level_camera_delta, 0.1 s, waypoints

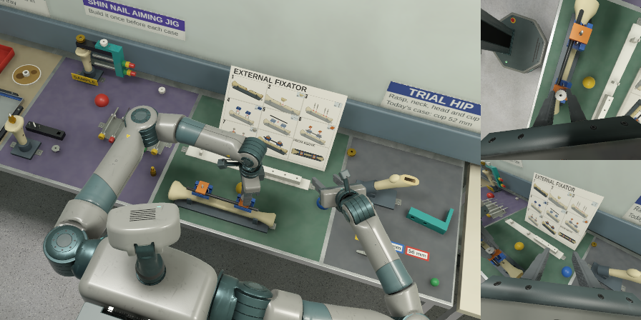R 350 1404 871, -16 64 75, 98 1 20, 58. L 105 1498 853, 0 100 -1, -15 1 99, 27. Base. Camera 1635, 5 83 55, 100 -6 0

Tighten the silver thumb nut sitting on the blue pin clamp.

R499500500500500499500 L500500501500504500473 B500500500
